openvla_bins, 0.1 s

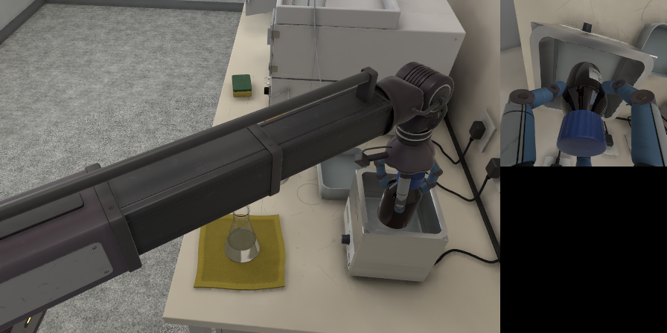R 307 52 801, 14 71 69, 37 -68 63, 63, tips 0 -38 146, 34 20 146, -36 21 146. Camera 804, 0 -70 -71

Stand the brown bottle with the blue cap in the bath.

128 134 134 128 128 128 87 128 128 128 129 128 128 128 128 128
